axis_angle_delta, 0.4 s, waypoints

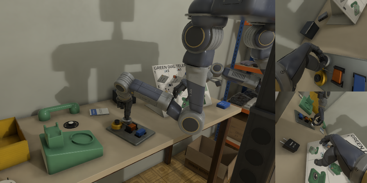R 330 -41 113, 30 20 -93, 36 88 31, 63, tips 14 7 125, 24 85 125, 6 86 126, -9 40 66, -21 39 59. L 397 275 53, -1 0 -100, -82 57 1, 16, tips 16 -31 124, 23 -62 125, 6 -63 125, -10 -41 58, -21 -41 52. Base. Camera -301 748 489, 75 -57 -34, -59 -81 5

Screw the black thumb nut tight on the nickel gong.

right position: 0.1 0.0 -0.1; rotation: -0.44 0.89 0.09 0.1; gripper: 6.3; thumb: 0.0 0.0 0.0; index: 0.0 0.1 0.0; middle: 0.0 0.0 0.0; ring: 0.0 0.0 0.0; little: 0.1 0.1 0.0
left position: 0.3 0.0 0.0; rotation: -0.03 0.00 -1.00 18.5; gripper: 2.1; thumb: 0.0 0.3 0.0; index: 0.1 -0.3 0.0; middle: 0.0 -0.4 0.0; ring: 0.0 0.0 0.1; little: 0.0 0.1 0.1
base: 0.0 0.0 0.0
